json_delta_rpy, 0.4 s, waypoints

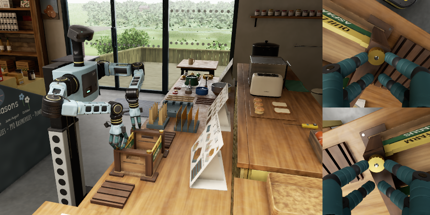R 417 -293 952, 8 -3 -100, 33 94 0, 21, tips 18 -18 130, 19 19 131, -19 10 128, -19 -10 128. L 422 -19 950, 8 4 -100, -44 90 0, 21, tips 19 19 131, 19 -19 131, -19 -11 129, -19 11 129. Base. Camera 949 -1544 1676, -22 91 -35, 97 24 0

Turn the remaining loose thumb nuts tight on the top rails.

{"right": {"position": {"x": -0.6, "y": -2.6, "z": 0.1}, "rotation": {"roll": 0.1, "pitch": 0.1, "yaw": -8.0}, "grip": 0.05, "thumb": {"thumb_x": 0.2, "thumb_y": 4.1, "thumb_z": -1.2}, "index": {"index_x": 0.0, "index_y": -8.1, "index_z": -2.4}, "middle": {"middle_x": 0.0, "middle_y": -0.6, "middle_z": -0.6}, "ring": {"ring_x": 0.0, "ring_y": 0.5, "ring_z": -0.6}}, "left": {"position": {"x": 1.4, "y": -2.7, "z": 0.5}, "rotation": {"roll": 0.1, "pitch": 0.1, "yaw": -8.4}, "grip": 0.06, "thumb": {"thumb_x": -0.1, "thumb_y": -5.9, "thumb_z": -2.2}, "index": {"index_x": 0.0, "index_y": 7.0, "index_z": -2.7}, "middle": {"middle_x": 0.0, "middle_y": -0.3, "middle_z": -0.2}, "ring": {"ring_x": 0.0, "ring_y": 0.3, "ring_z": -0.2}}, "base": {"forward": -0.1, "left": 0.0, "turn_left": 0.0}}
